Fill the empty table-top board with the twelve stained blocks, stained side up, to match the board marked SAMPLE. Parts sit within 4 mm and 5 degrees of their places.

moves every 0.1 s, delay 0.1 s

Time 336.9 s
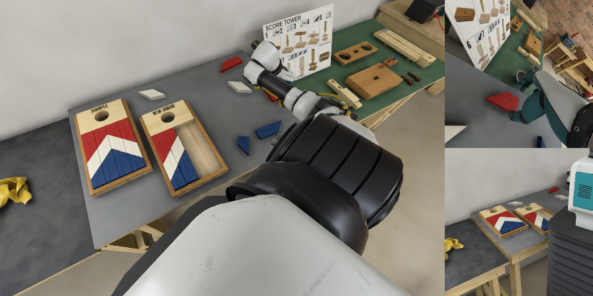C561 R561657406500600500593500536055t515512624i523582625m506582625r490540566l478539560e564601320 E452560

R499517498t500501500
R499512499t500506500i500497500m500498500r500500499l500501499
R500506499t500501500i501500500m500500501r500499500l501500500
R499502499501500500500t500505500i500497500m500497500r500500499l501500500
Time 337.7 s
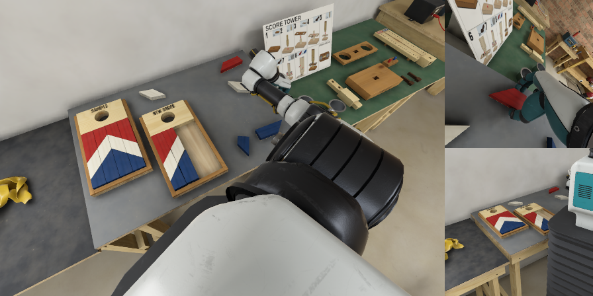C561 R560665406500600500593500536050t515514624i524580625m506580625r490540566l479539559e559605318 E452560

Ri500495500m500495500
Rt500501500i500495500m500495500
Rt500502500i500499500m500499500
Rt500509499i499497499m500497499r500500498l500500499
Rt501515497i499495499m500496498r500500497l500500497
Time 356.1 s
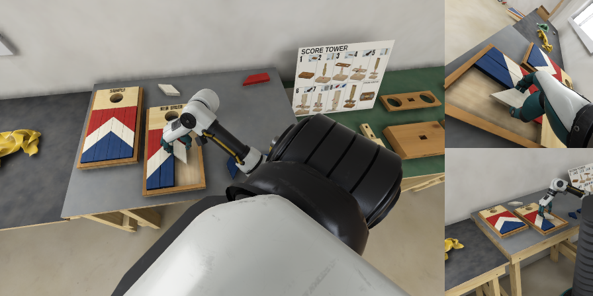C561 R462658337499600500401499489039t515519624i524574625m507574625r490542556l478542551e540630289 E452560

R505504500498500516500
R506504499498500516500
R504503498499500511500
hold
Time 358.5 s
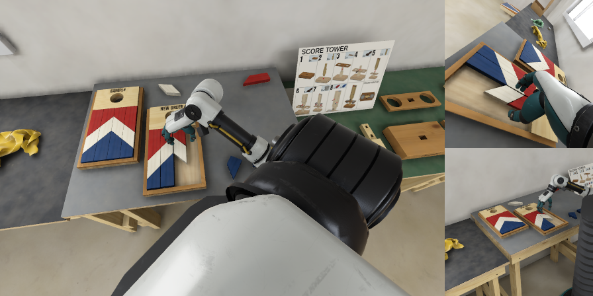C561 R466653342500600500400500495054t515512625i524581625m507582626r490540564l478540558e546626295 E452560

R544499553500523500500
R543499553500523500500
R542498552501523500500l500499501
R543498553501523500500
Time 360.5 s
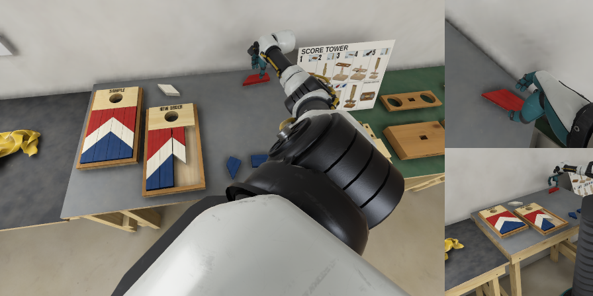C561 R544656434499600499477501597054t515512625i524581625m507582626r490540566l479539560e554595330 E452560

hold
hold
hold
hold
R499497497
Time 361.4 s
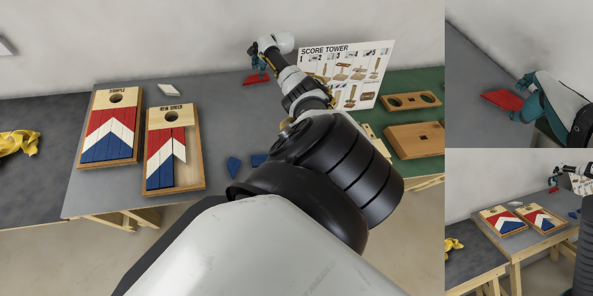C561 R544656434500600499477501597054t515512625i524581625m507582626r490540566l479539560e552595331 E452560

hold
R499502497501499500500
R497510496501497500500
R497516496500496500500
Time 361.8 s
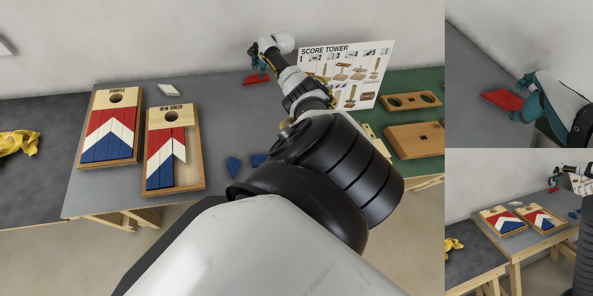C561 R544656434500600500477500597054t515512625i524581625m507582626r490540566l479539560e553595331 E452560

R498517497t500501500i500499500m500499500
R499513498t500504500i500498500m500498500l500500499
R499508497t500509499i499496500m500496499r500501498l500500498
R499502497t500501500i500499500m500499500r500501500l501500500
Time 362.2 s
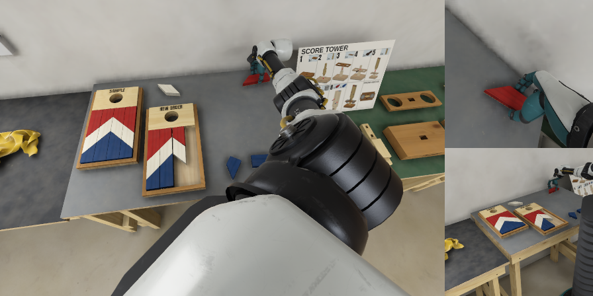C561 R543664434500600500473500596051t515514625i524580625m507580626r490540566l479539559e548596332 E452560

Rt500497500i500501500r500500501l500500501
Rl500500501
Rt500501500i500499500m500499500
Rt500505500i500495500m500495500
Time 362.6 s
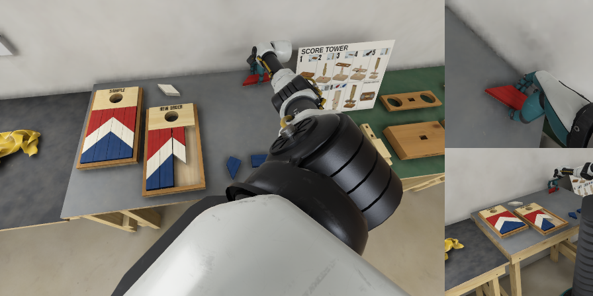C561 R543665433500600500473500596051t515514624i524580625m507580625r490540566l479539560e546596332 E452560

hold
Rt500505500i500495500m500495500
Rt500504500i500495500m500495500
Rt500501500i500499500m500499500
Rt500506499i500498500m500497499r500500499l500500499
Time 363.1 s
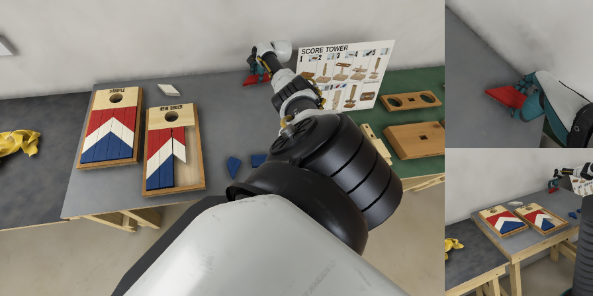C561 R543664433500600500473500596041t515518625i524574626m507574626r490540566l479539560e546596332 E452560

Rt501513498i499495499m500495498r500500497l501500497
Rt501515497i499493499m499494498
Rr500500497l501501497
Rt501515497i499492498m500492498r500500497l501501497
Rr500500497
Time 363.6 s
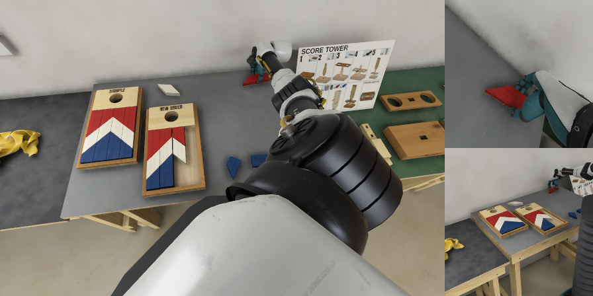C561 R543664433500600500473500596040t515519624i524575626m506574625r490540563l479539556e546596332 E452560

Rm500492498r500500497l500500498
hold
Ri500492499r500501497l500500498
hold
hold
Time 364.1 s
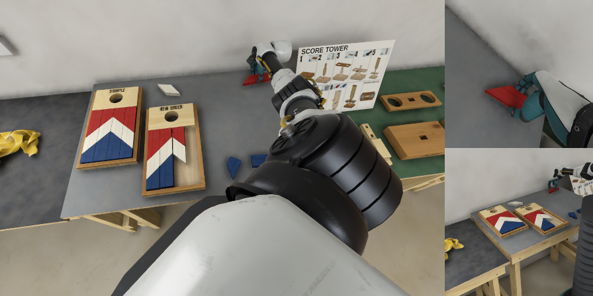C561 R543664433500600500473500596039t515519624i524574625m506574625r491540559l479540553e546596332 E452560

Rr499501498l500501499
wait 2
R500489497i499492499r500502499l500501499
R500480497
R500472496
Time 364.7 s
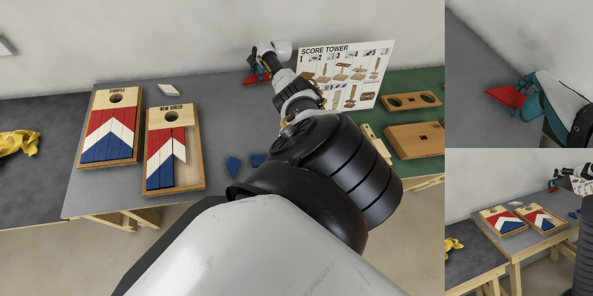C561 R543663433500600500473500596039t515519624i524574625m506574625r490543556l478541551e547596332 E452560

R498472494500499500500
R495475491500497500500
R491481487500495500500
R481488474500489500500
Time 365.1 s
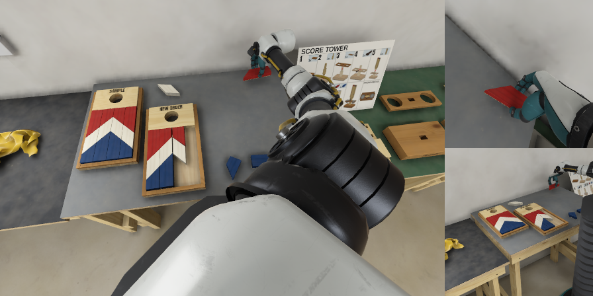C561 R542654432500600500471500596039t515519624i524574626m506574625r490543556l478542551e556595329 E452560

R470494461500482500500
R462497450500477500500
R458498445500475501500
R456498442499475501500
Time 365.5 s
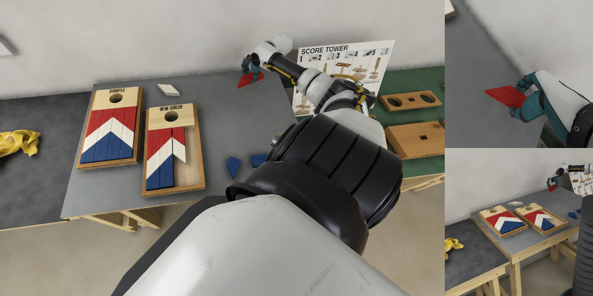C561 R531652418501600501450500587039t515519624i524574626m506574625r490543556l478542551e570590324 E452560

R456499443499474501500
R456498444499474500500
R456498444500474500500
R456498444500474501500
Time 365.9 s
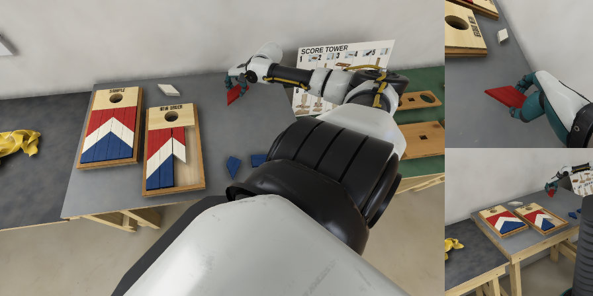C561 R514652398501600500425500566039t515519624i524574626m506574625r490543556l478542551e579581321 E452560

R456498444499474501500
R456498445499474501500
R456498445500474500500
R456499445500474500500
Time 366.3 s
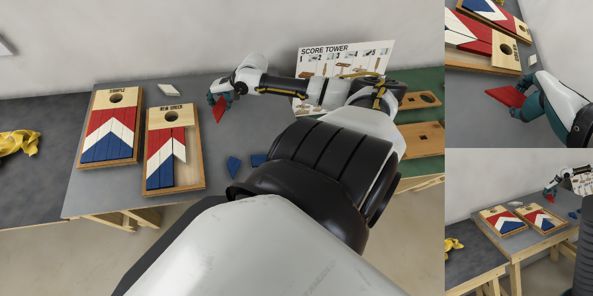C561 R498652378500600500407500538039t515519624i524574626m506574625r490543556l478542551e580583319 E452560

R456498445500475500500
R455500445499474500500
R456502446499475500500
R464504456500479500500
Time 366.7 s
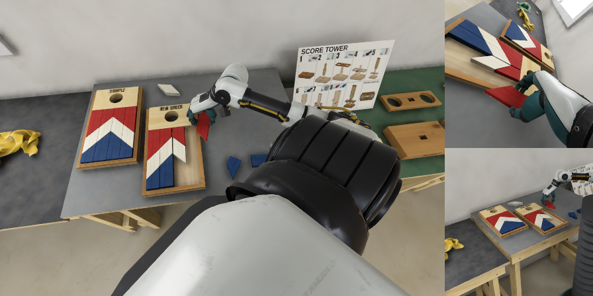C561 R482653358500600500400500505039t515519624i524574626m506574625r490543556l478542551e571603312 E452560

R475504469500486500500
R487503484500492500500
hold
hold
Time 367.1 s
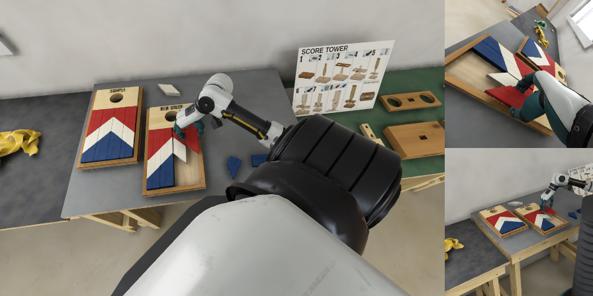C561 R473654348500600501401500488039t515519624i524574626m506574625r490543556l478542551e558618303 E452560

R500499499
hold
R499500499499500500500
R499505499499498501500
R498509501499497501500
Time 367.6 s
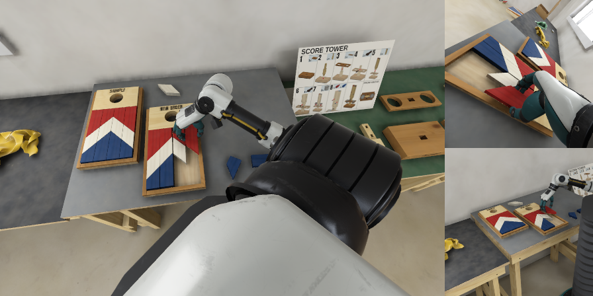C561 R473655347500600500401500488039t515519624i524574626m506574625r490543556l478542551e557618303 E452560

R494508503
R492504504500499501500
R495502502500500505500
R500502500499500508500
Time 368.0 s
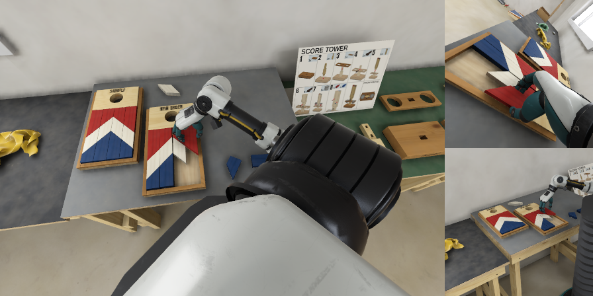C561 R471658348499600499401499485039t515519624i524574626m506574625r490543556l478542551e554620303 E452560

R503502500499500510500
R503501500499500509500
R502500500499500506500
R500499499
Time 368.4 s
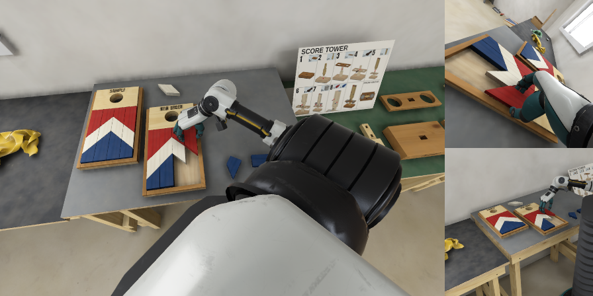C561 R471659349488599498402488485039t515519624i524574626m506574625r490543556l478542551e560616304 E452560

hold
hold
hold
hold
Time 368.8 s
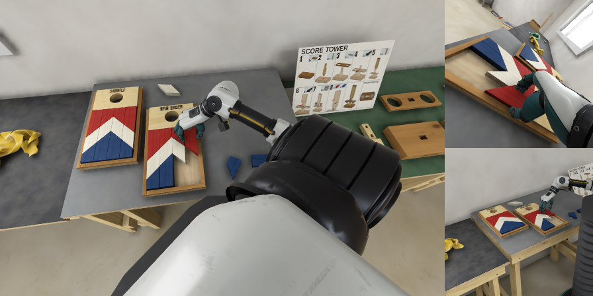C561 R472659349486599497402485485039t515519624i524574626m506574625r490543556l478542551e562615304 E452560

hold
R499500501
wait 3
Rt500508499i499496499m500496499
Rt500501500i500499500m500499500
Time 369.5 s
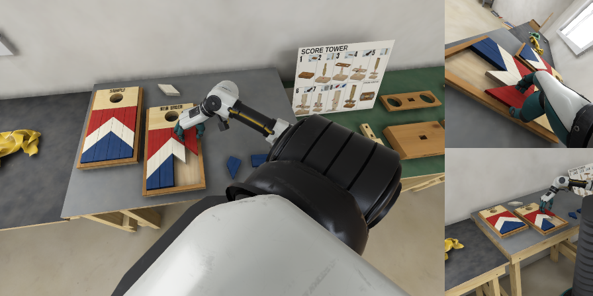C561 R472659349486599497402485485039t515519624i524574626m506574625r490543556l478542551e561615305 E452560

Rt500498500i500502500m500502500
Rt500496500i500504500m500504500
Rt500496500
hold
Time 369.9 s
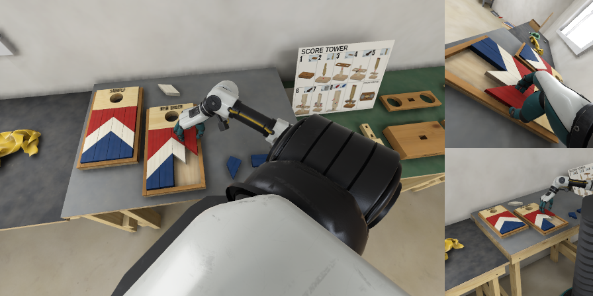C561 R472659349486599497402485485043t516518624i524577626m507576626r490543556l478542551e561615305 E452560

Rt500496500
Rt500495500
R500497499501500499500t499493500i500502500m500502500r500498504l500499503
R499491499501500496500t499493501
R500485501501503492500t499493500i500503500m500504500r500498507l501498506
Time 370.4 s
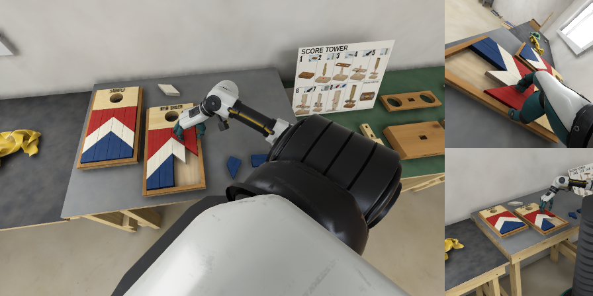C561 R472659349487599498402486485051t515513624i524580626m507579626r490542558l478541552e561615304 E452560

R502481506501508489500t500499500l500499503
R511484514501518489500t500502500r500499504l500500503
R521490524501530493500r500500502l500500502
R529496531500538497500r500500502
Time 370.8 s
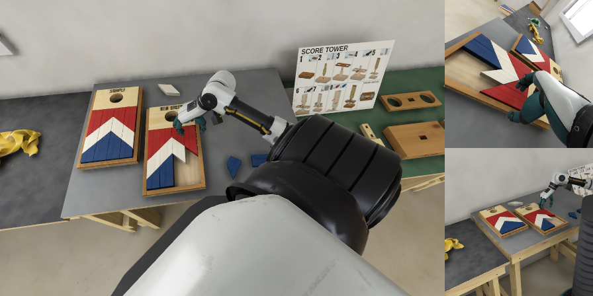C561 R475653353499600499400499500056t515511624i524582626m507582625r490540564l478540557e560616306 E452560

R532498533500541500500r500500502l501500502
R531499532500541500500
R530499532501541500500l500500501
R530499533501541500500
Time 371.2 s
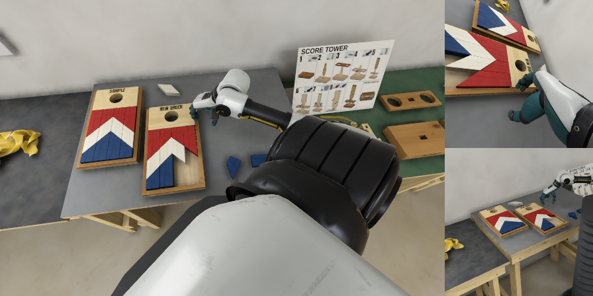C561 R487653365500600499413500549055t515512624i524582626m507582625r490540566l479540559e572606307 E452560

R531499534501542499500
R532499535500543499500
R532499535500544499500
R533499535501544500500
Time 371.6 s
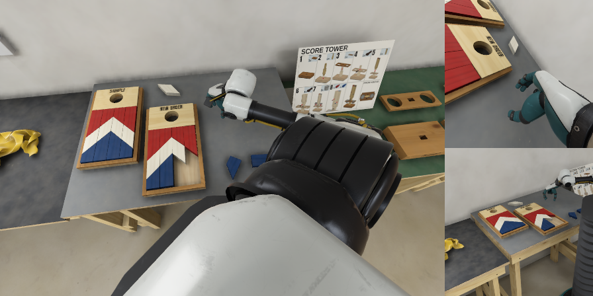C561 R499653377500600499451501587055t515512624i524582626m507582625r490540566l478539559e575603307 E452560

R533499535501544499500
R533500535500544499500
R532499535500544499500
R532500535500544499500
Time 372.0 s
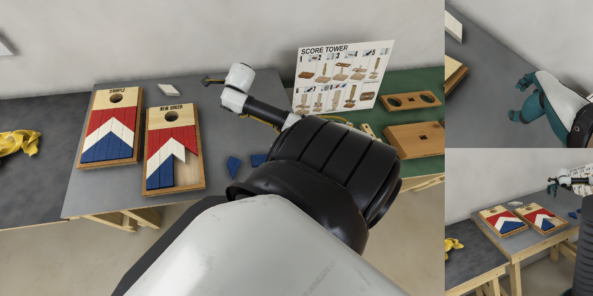C561 R511653390499600500505500600055t515512624i524582626m507582625r490540566l478539559e570607308 E452560

R533499535500545499500
R533499535500544499500
R532499534500544499500
R531500532500542499500
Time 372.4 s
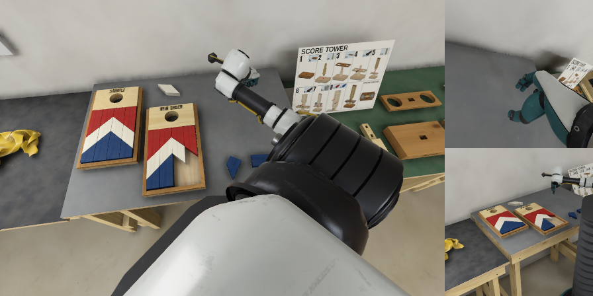C561 R525653404499600500558500581055t515512624i524582626m507582625r490540566l478539559e556612314 E452560

R529499531500540499500
R526499527500536499500
R519499520500527500500
R512499511500518500500
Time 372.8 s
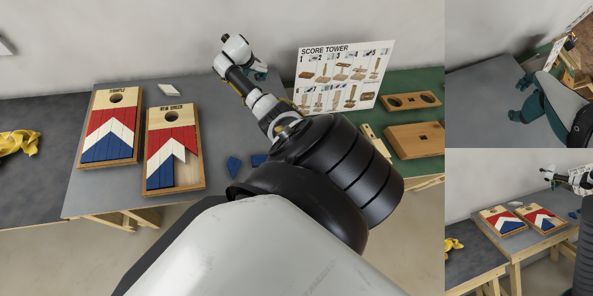C561 R536653415500600500590500544055t515512624i524582626m507582625r490540566l478539559e539609324 E452560

R506499504500509500500
hold
hold
R499498498
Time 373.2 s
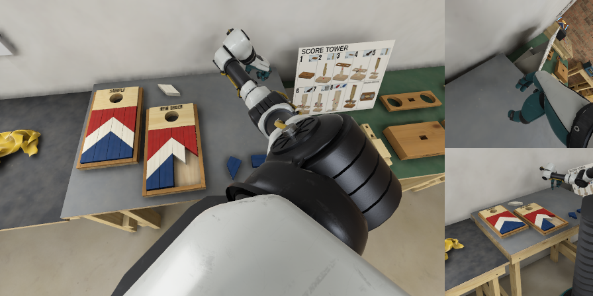C561 R538653417500600500594500533055t515512624i524582626m507582625r490540566l478539559e532605329 E452560

hold
hold
hold
R500497498
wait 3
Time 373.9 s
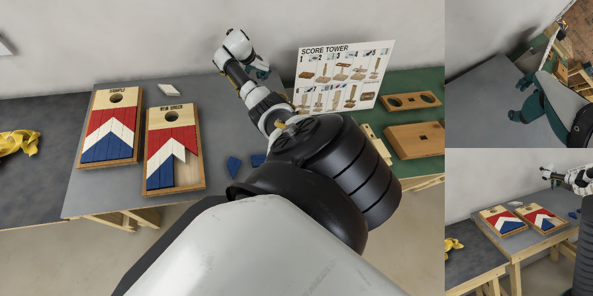C561 R538653417500600500594500533055t515512624i524582626m507582625r490540566l478539559e532605329 E452560

R500498498 B501501502
B505504512
B512510528
B520518546
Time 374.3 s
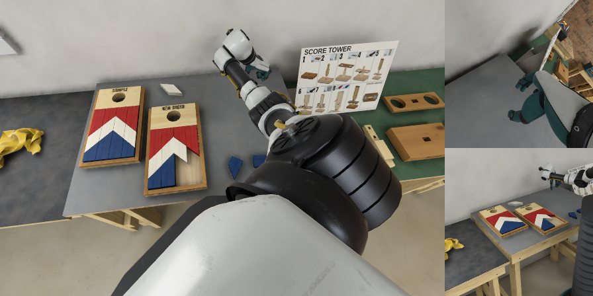C561 R538653417499600500594500533055t515512624i524582626m507582625r490540566l478539559e532605329 E452560

B525523559
B528527568
B529528570
B529527567
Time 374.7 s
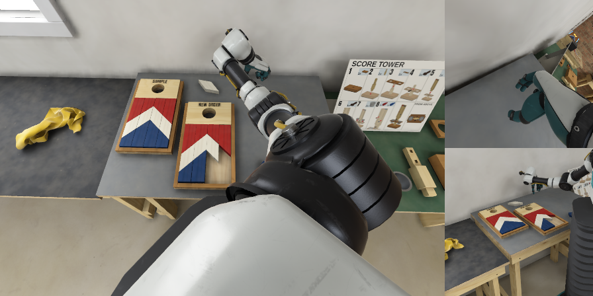C561 R537653417500600500594500533055t515512624i524582626m507582625r490540566l478539559e537605327 E452560

B525523559
R503498498500500500500 B518517545
B511510528
hold
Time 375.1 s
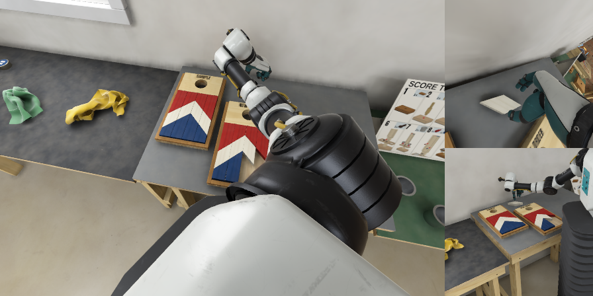C561 R539653417500600500594500533055t515512624i524582626m507582625r490540566l478539559e537605328 E452560

hold
hold
hold
hold
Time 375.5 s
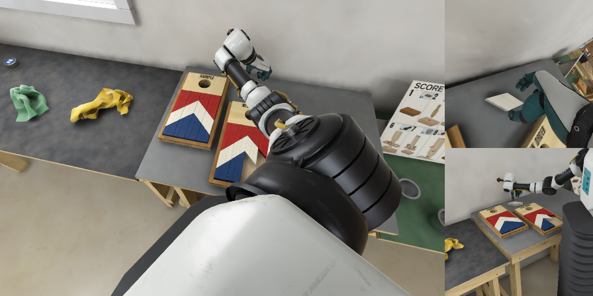C561 R538653417500600500594500533055t515512624i524582626m507582625r490540566l478539559e532605329 E452560

hold
hold
R501498498
hold
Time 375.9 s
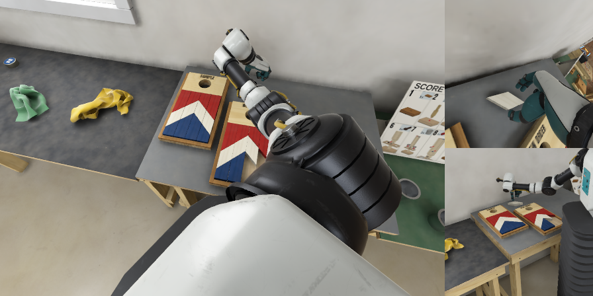C561 R538653417500600500594500533055t515512624i524582626m507582625r490540566l478539559e533605329 E452560

hold
hold
R502512499
R503525499500501500500
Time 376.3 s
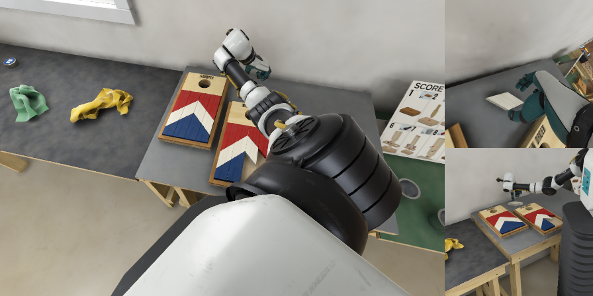C561 R538653417500600500594500533055t515512624i524582626m507582625r490540566l478539559e532605329 E452560

R503529499
R501521499t500501500m500499500
R500511499t500505500i500497500m500497500r500500499l501500500
R500506498t500501500i500499500m500499500r499500500
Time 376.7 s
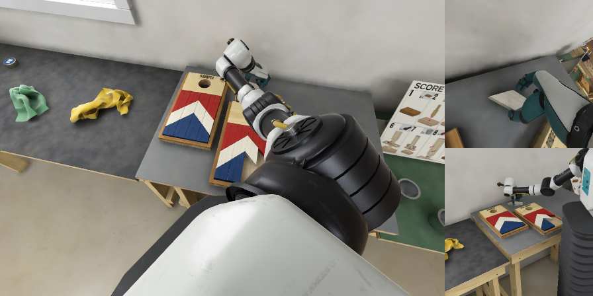C561 R539663417500600500595500532055t515512625i524582626m507582625r490540566l478539559e529605329 E452560

R500501498t500505500i500497500m500497500r500500499
Rt500499500i500500499m499500500r500500501
Ri500500499m500500499
Rt500504500i500495500m500495500
Ri500496501m500495500
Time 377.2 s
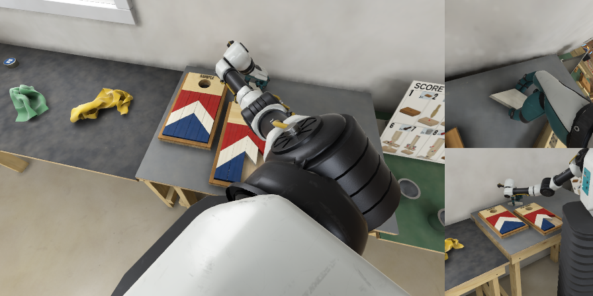C561 R539664417500600500595500532050t515515625i524580625m506580625r490540566l479539559e528605329 E452560

Ri500496501
Rt500504500i500495500m500495500
Rt500499500i500494500m500499500
Rt500503499i500498499r500500499
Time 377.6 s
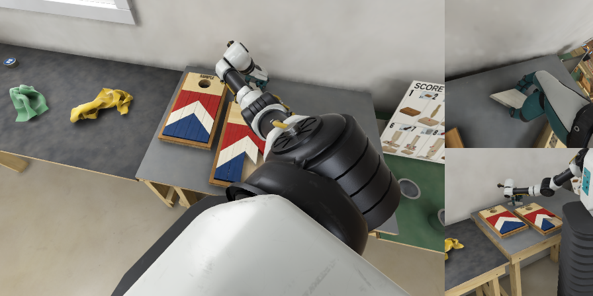C561 R539664417500600500595500532042t515518625i524574626m506575626r490540566l479539559e528605329 E452560

Rt501510498i500498499m500497499r500500498l500500499
Rt501517497i499496499m500494498r500500497l500500497
Ri499493499m500493498r500500497
Ri499492499m500492498r500500497l501500497
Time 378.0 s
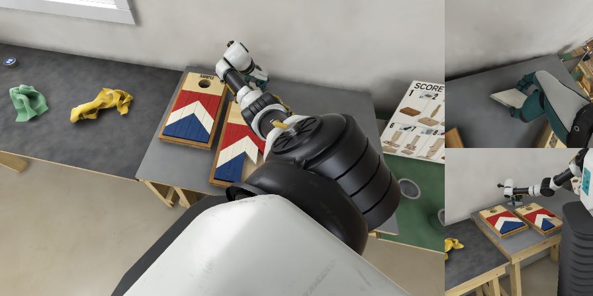C561 R539664417500600500595500532040t515520624i524575625m506575625r490540564l479540557e528605329 E452560

Rr500500497
Rr500500497l501501498
Rr500500497l500500498
hold
R500493498r500501497l500500498
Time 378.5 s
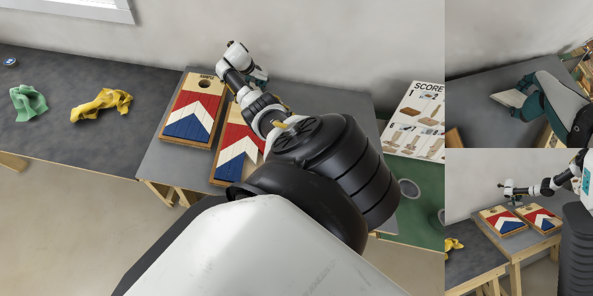C561 R539664417500600500595500532040t515520624i524574625m506574625r490540560l479540554e528605329 E452560

R500486498
R500477498
R498473497r500501499l500501499
R494473495500499500500
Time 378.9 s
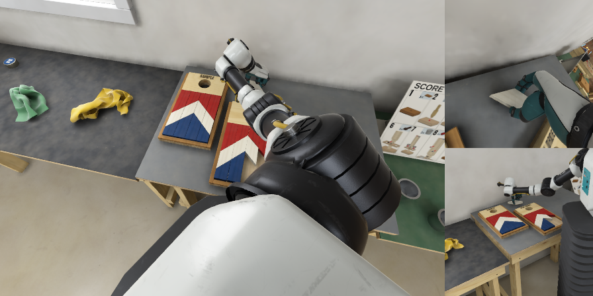C561 R539661417500600500595500532040t515520624i524574625m506574625r490541557l479540552e530605328 E452560

R489478493500498500500
R476485487500497500500r499501499l500501499
R458492480500495500500
R443497473500494500500
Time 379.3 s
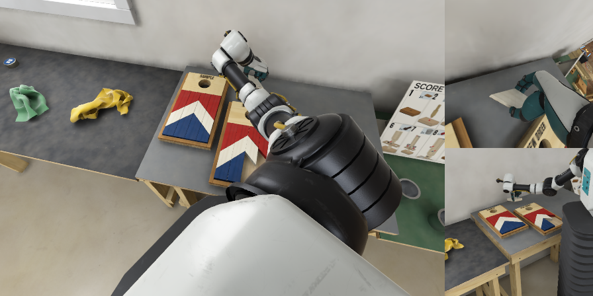C561 R535653415500600500594500534040t515520624i524574625m506574625r490542557l478541551e532607327 E452560

R437499470500493500500
R436498469500493500500
R437498470500493500500
R436498469499493500500
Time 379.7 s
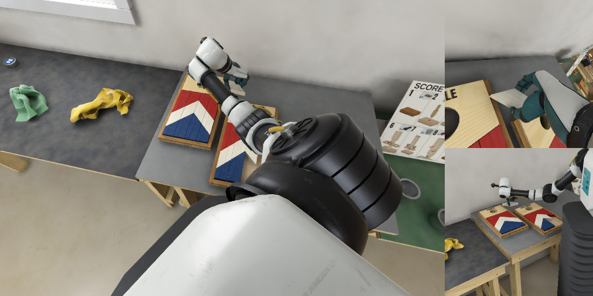C561 R513652406500600501591500542040t515520624i524574625m506574625r490542556l478542551e522613321 E452560

R437499470499493500500
R436498470500492500500
R437499470500492500500
R437498469500493501500
